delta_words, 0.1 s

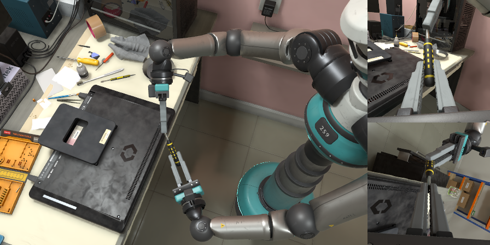R -65 876 442, 3 63 -77, 5 -77 -63, 3. L -31 934 371, -34 5 94, 92 -20 34, 15. Camera 1102, -1 88 47, 100 1 0

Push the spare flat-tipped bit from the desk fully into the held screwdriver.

R left 1 up 1 away 1 tipaway 0 open 13 L left 1 up 3 away 3 tipaway 0 close 15
